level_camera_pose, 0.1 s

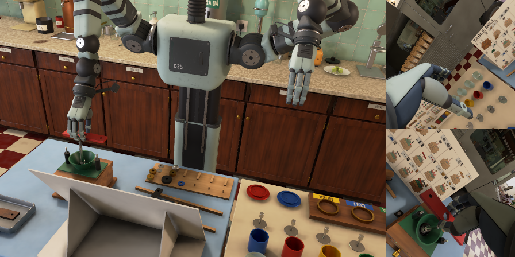R -300 554 878, 1 100 1, -17 1 -99, 24, tips 14 21 104, 18 59 105, 4 58 105, -10 57 102. L 261 331 762, 0 100 0, 25 0 97, 81, tips 13 10 103, 18 -89 104, 3 -89 105, -11 -90 102. Base. Camera 776, 3 51 86, 100 -6 0
R425639470501600501483501401024t500500500i500500500m500500500r500500500 L565583440500600500525500597081t500500500i500500500m500500500r500500500 B500500500

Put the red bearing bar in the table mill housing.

R421641471501600501480501402009t499526490i499484495m500491497r500495499
